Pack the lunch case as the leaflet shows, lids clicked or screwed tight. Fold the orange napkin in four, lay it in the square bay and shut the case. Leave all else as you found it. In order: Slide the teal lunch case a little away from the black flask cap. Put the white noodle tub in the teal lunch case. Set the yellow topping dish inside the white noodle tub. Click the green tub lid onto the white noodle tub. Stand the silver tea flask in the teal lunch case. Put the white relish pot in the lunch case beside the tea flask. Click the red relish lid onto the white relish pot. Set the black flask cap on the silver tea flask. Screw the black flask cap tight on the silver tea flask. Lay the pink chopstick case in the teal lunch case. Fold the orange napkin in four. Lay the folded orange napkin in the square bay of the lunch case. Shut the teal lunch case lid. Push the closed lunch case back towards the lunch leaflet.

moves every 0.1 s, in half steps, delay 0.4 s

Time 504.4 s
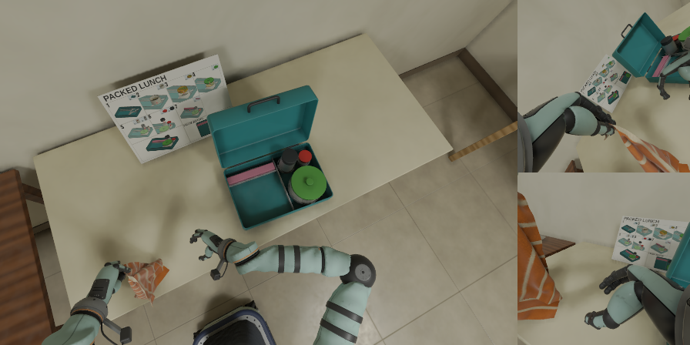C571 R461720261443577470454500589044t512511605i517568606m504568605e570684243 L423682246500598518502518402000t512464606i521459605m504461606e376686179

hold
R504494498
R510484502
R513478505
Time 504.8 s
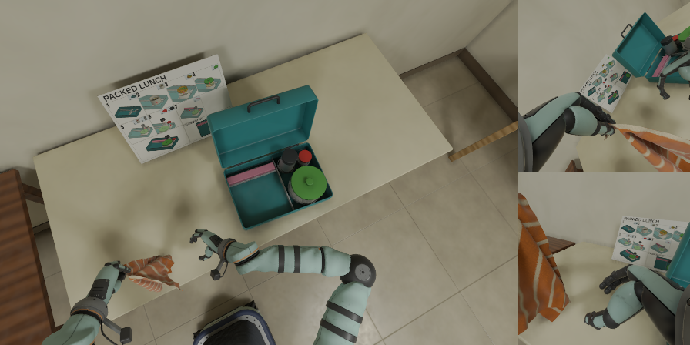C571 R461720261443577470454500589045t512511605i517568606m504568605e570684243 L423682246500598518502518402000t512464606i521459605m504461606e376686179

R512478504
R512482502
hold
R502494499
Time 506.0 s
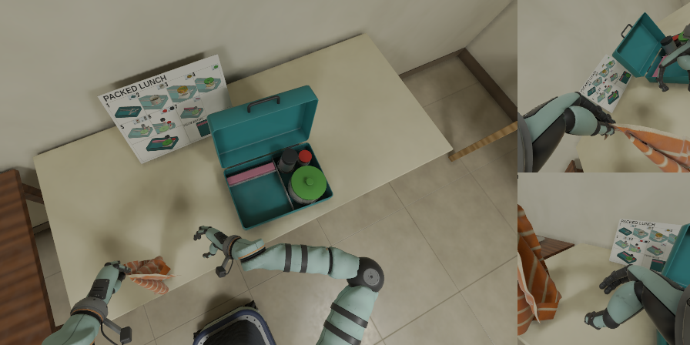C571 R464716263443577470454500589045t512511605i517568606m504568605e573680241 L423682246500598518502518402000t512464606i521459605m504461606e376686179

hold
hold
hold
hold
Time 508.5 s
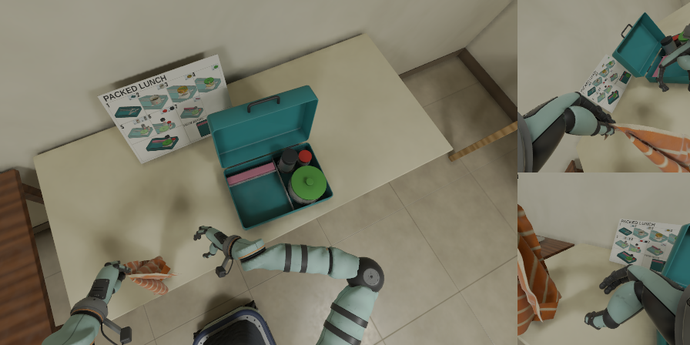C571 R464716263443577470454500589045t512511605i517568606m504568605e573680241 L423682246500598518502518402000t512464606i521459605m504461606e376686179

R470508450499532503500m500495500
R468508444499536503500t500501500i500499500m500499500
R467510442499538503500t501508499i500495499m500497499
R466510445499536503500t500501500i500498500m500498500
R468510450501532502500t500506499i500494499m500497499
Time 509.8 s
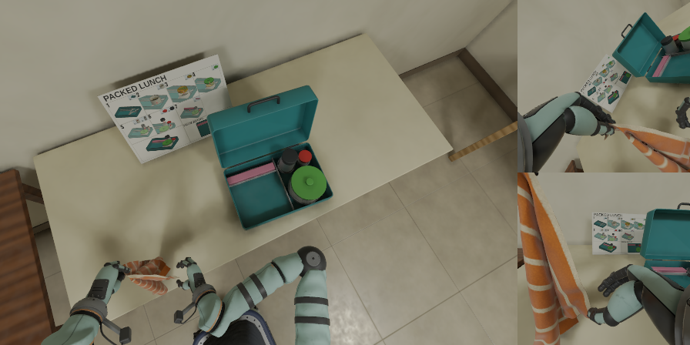C571 R447725243433575501501500600031t513518604i518561605m504561605e543702249 L423682246500598518502518402000t512464606i521459605m504461606e376686179

Re499518492
hold
hold
hold
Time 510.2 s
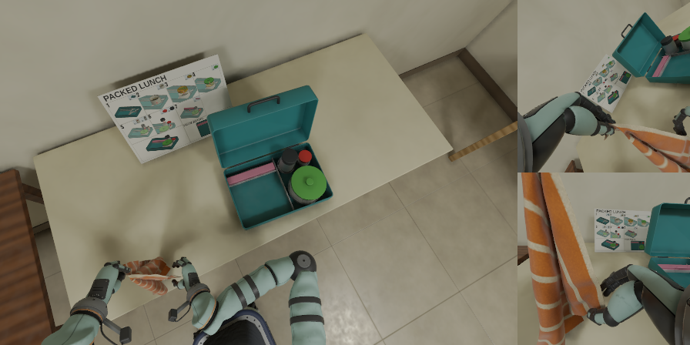C571 R443729243433575500501501600032t513517604i517562605m504562605e539711247 L423682246500598518502518402000t512464606i521459605m504461606e376686179

hold
hold
R495494493t500505500i500495500m500496500e490510498
R489492489e482518494
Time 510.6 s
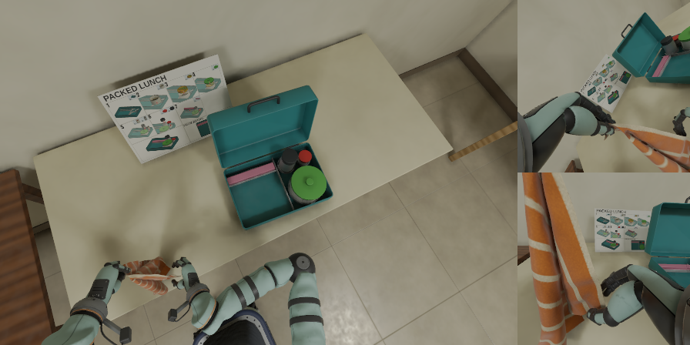C571 R443730243433575501501500600032t513517604i517562605m504562605e539714246 L423682246500598518502518402000t512464606i521459605m504461606e376686179

Ri500494500m500496500
R498496494t500504500i500494500m500496500
Rt500503500i500494500m500496500
Rt500504500i500494500m500496500
Ri500494500m500496500
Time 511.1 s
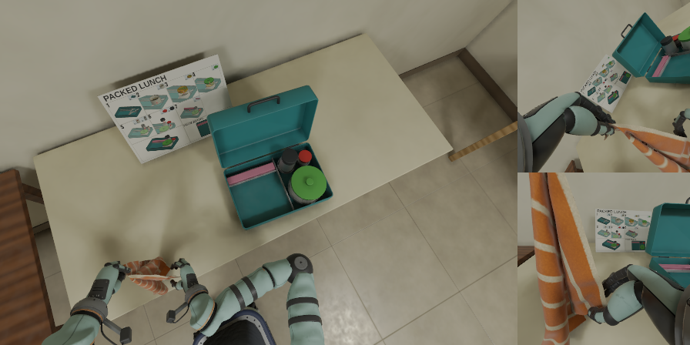C571 R441729242433575500501501600025t513521604i517558605m504559605e537716245 L423682246500598518502518402000t512464606i521459605m504461606e376686179

Rt500504500i500494500m500496500
Rt500504500i500494499m500496500
Rt500504500i500494499m500496500
Rt500504500i500494499m500496500
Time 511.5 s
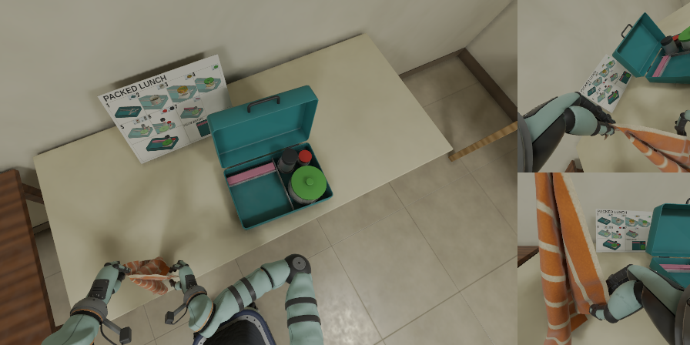C571 R441729242433575501501500600016t513524604i517552606m504555605e536716245 L423682246500598518502518402000t512464606i521459605m504461606e376686179

Rt500504500m500496500
Rt500504500i500496499m500496500
Rt500505500m500495500
Rt500506500i500496499m500495500
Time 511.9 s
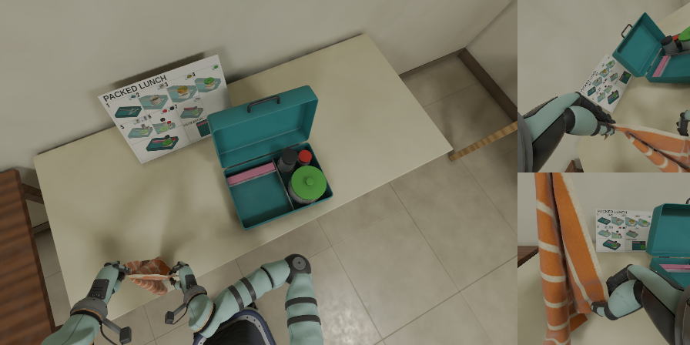C571 R441729242433575501501500600006t513529604i517544605m504550605e536716245 L423682246500598518502518402000t512464606i521459605m504461606e376686179

Rt500507500m500495500
Rt500508499m500495500
Rt500509499i499497499m500499500
Rt501511497i499494498m500498499
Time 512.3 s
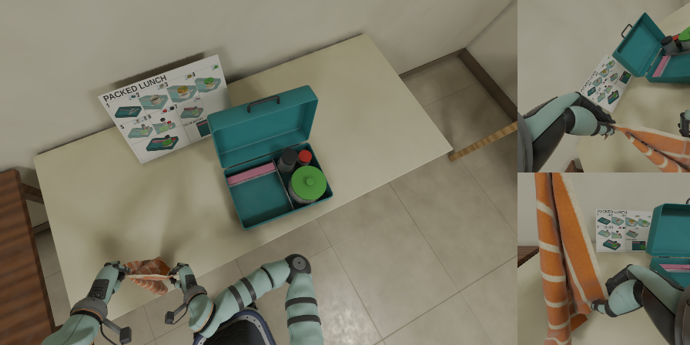C571 R441729242433575501501500600000t513531605i518542605m504544605e536716245 L423682246500598518502518402000t512464606i521459605m504461606e376686179

Rt502517495i498489496m500495498
Rt502520494i498487495m500494497
hold
hold
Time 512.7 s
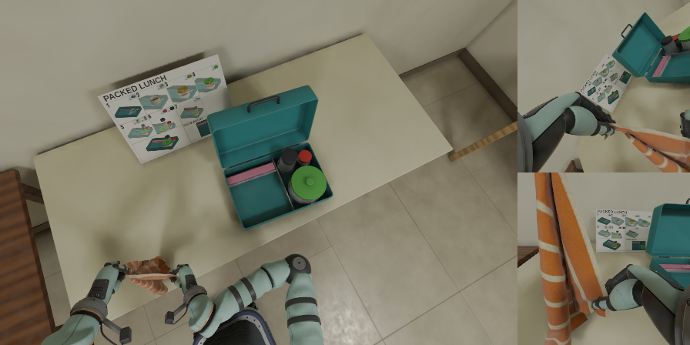C571 R441729242433575501501500600000t512533606i518543606m504541606e536716245 L423682246500598518502518402000t512464606i521459605m504461606e376686179

Rm501494497
hold
R504492500502496499500 L498494496498502501500
R509480505506488493500e513498499 L493492494
R513470510508482488500e516492502 L491488493498504501500
R515468509507478486500 L489488489496506500500
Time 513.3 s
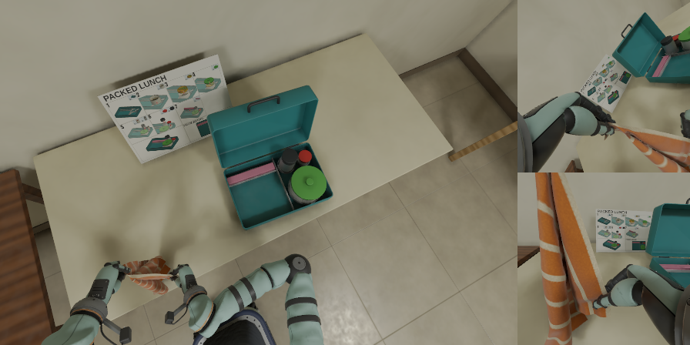C571 R441729242433575501501500600000t511534606i516542605m503541606e536716245 L423682246500598518502518402000t512464606i521459605m504461606e376686179

R515464509509476485500 L488488488496506500500
R517462510509476485500 L490488487496506502500
R518460508509476485500 L489490485496504502500
R518458506509474485500 L489492483496504500500
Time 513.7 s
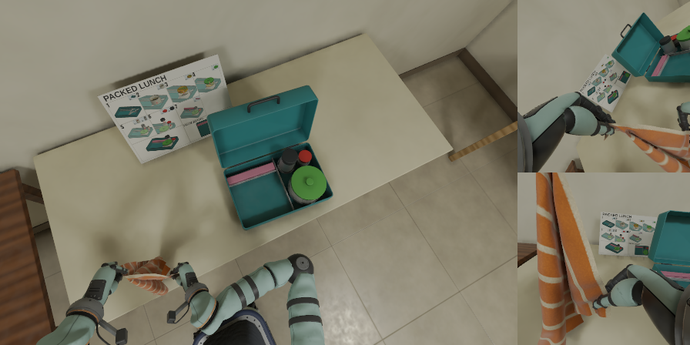C571 R443725244438579497491496600000t511534606i516542605m503541606e540713246 L421680245500599516499516401000t512464606i521459605m504461606e374685178

R519458505509476485500 L490494480496506500500
R519458505509476485500 L492494480496506502500
R519458503509476485500 L494494476496504502500
R519456499507476486500 L496496476496504500500
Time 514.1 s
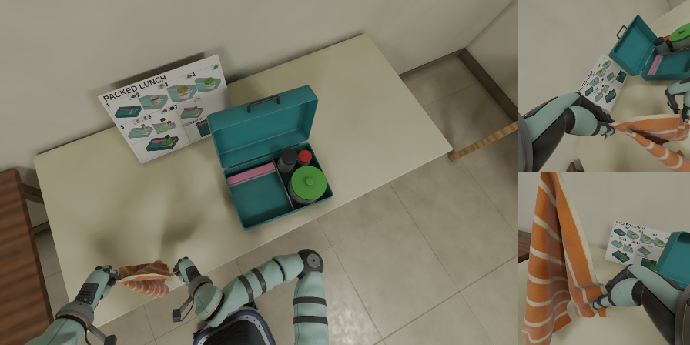C571 R447718246447585493474492596000t511534606i516542605m503541606e544705248 L419679243500599513496513401000t512464606i521459605m504460606e373684177

R520454496507476486500 L498498475496506500500e492506492
R521454493509476485500 L497498473496506500500e492506490
R520454492509476485500 L498498470496504500500e491500489
R520452490509476485500 L502498469496504502500
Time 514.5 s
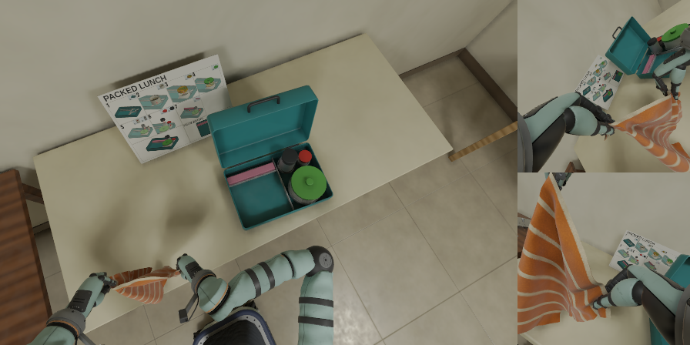C571 R452709247461591490453489588000t511534606i516542605m503541606e549694250 L417678238500600510492510401000t512464605i521459605m504460606e370682173

R519454488509476485500 L506498467496506502500
R520454485509476485500 L508498466496506500500
R519454483509476485500 L510498466494506500500
R518454482509476485500 L511498465494506500500
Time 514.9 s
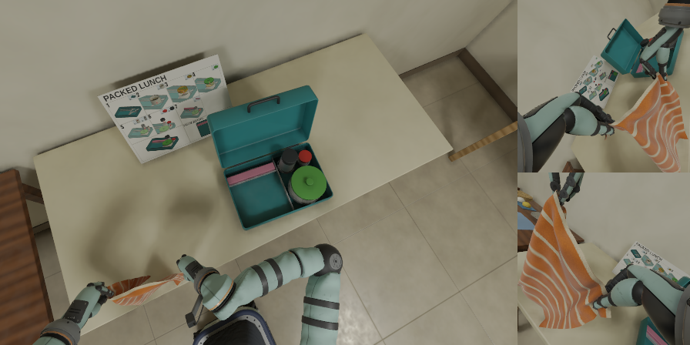C571 R456700246471595490438489578000t511534606i516542605m503541606e551687250 L416679233501600507488507401000t512464605i521459605m504460606e368683171

R518454480508476484500 L511498465496504500500
R518456475508476484500 L512498462496504500500
R516462476507478486500 L513496464496506500500e497496493
R513470479505482491500 L512496471
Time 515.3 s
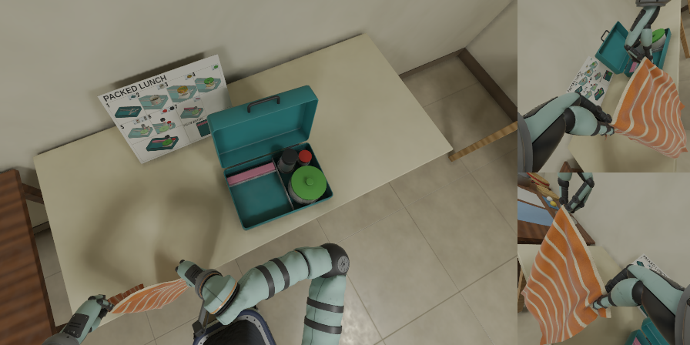C571 R461689243485599494422492563000t511534606i516542605m503541606e552676250 L418679224500600503483503401000t512464605i521459605m504460606e365680166

R511480485504488494500 L509496481498502501500
R507488491502494495500 L506496489
R504492494 L503496492
hold
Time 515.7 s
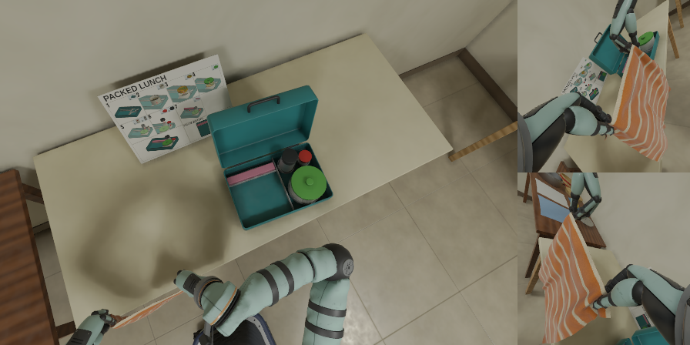C571 R465682239496600498413498549000t511534606i516542605m503541606e551670249 L420679218500600501480501402000t512464605i521459605m504460606e364678164

R501496497
hold
hold
hold
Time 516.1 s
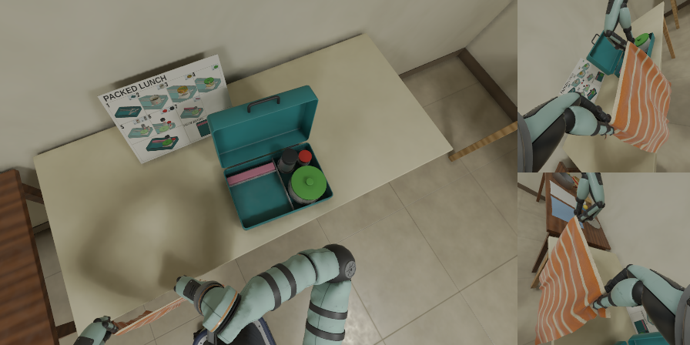C571 R467679237500600499410500544000t511534606i516542605m503541606e551667249 L422679215500600500479500402000t512464605i521459605m504460606e363677163

hold
hold
hold
hold
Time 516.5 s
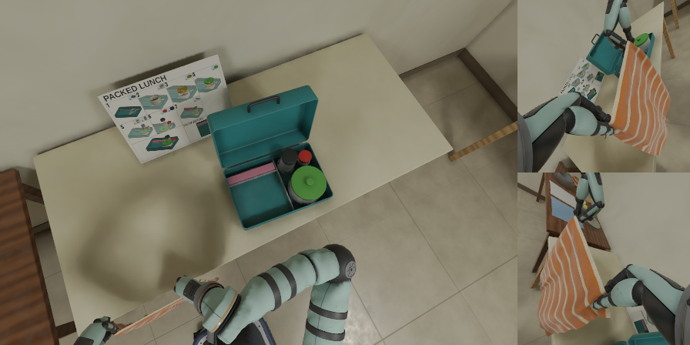C571 R467679237500600499410500544000t511534606i516542605m503541606e551667249 L422679215500600500479500402000t512464605i521459605m504460606e363676163

hold
hold
hold
hold
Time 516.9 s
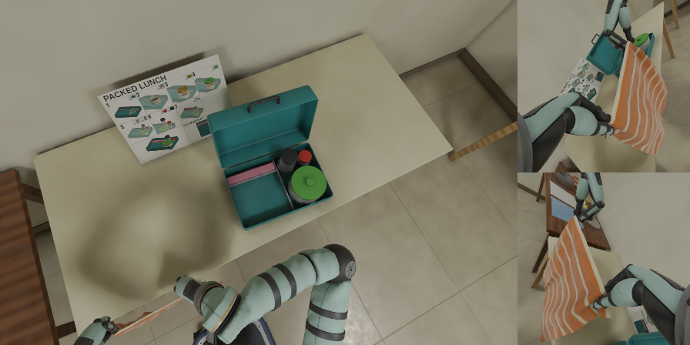C571 R467679237500600499410500544000t511534606i516542605m503541606e551667249 L422679215500600500479500402000t512464605i521459605m504460606e363676163

hold
hold
hold
hold
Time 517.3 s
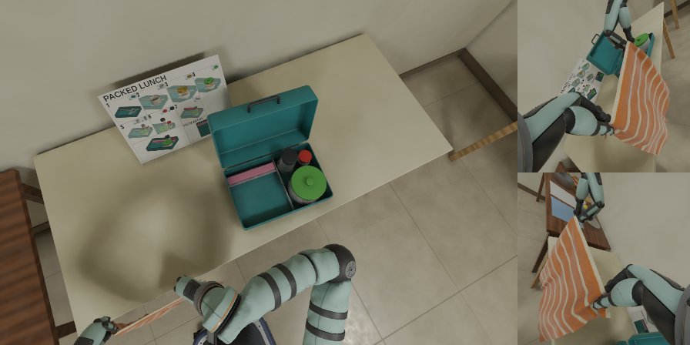C571 R467679237500600499410500544000t511534606i516542605m503541606e551667249 L422679215500600500479500402000t512464605i521459605m504460606e363676163

hold
hold
hold
hold
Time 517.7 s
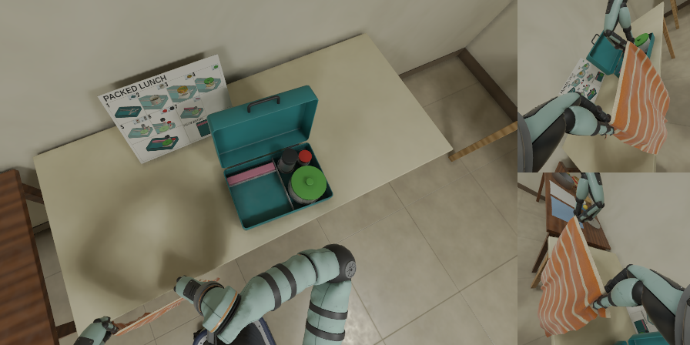C571 R467679237500600499410500544000t511534606i516542605m503541606e551667249 L422679215500600500479500402000t512464605i521459605m504460606e363676163

hold
hold
hold
hold
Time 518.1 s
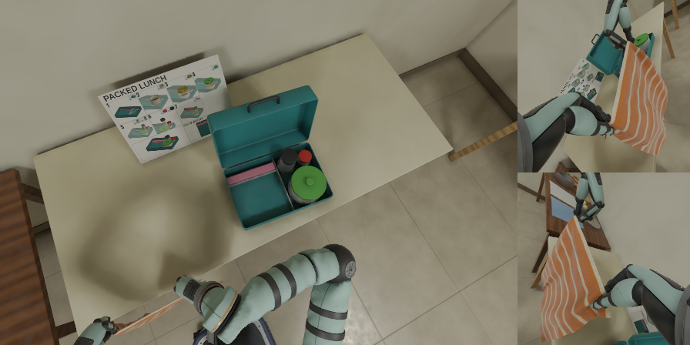C571 R467679237500600499410500544000t511534606i516542605m503541606e551667249 L422679215500600500479500402000t512464605i521459605m504460606e363676163

hold
hold
hold
hold
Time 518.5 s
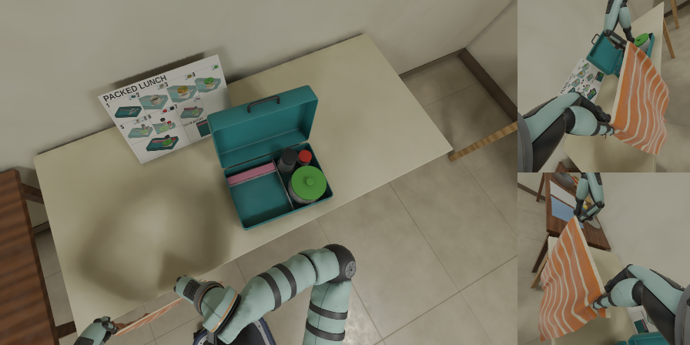C571 R467679237500600499410500544000t511534606i516542605m503541606e551667249 L422679215500600500479500402000t512464605i521459605m504460606e363676163

R501530497499496498500 L501530497498504501500
R501564497498494496500e501554508 L501564497496506502500
R499584498498492496500 L500584500494508500500e502580499
R498590501500492494500 L501592502494508500500e506590498
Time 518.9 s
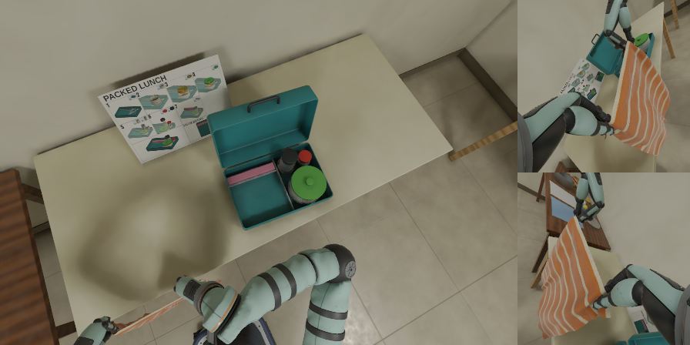C571 R467679237500600499410500544000t511534606i516542605m503541606e551667249 L422679215500600500479500402000t512464605i521459605m504460606e363676163

R500594500500492494500 L502596499494508502500e510592492
R499594498498492494500 L502594499494508502500e514592486
R496592506498494496500 L497592508496508502500e522594484
R491588519499496498500 L491588519e526592485
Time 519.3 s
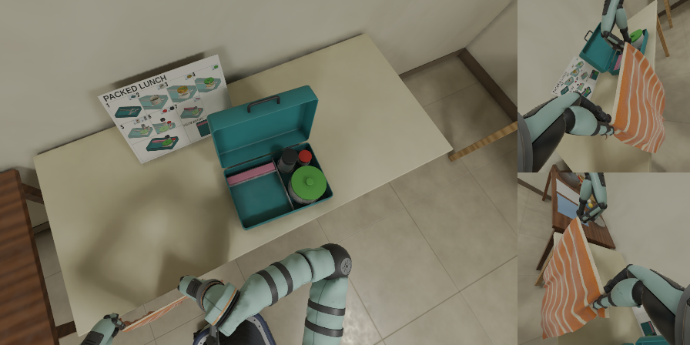C571 R467692237502600499408502540000t511534606i516542605m503541606e552676250 L422691215499600497475497403000t512464605i521459605m504460607e363687162

R479568543501502502500 L479568543502498499500e532578493
R467548566504508505500 L467548566504492500500e539564505
R463536578505510507500 L461536577508488499500
R462528581505512507500 L460530580510488498500
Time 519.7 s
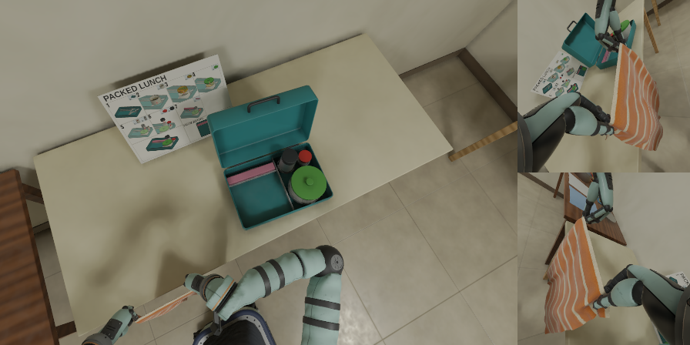C571 R466713238506600498407507535000t511534606i516542605m503541606e553693249 L421713216498600493469493405000t512464605i521459605m504460607e366708159

R462522581505512507500 L461524579509490501500
R462518581505510507500 L461518579507490501500e534512534
R461512579502508506500 L461512579504492500500e531502539
R462506576502506504500 L463506578503494501500e528490542
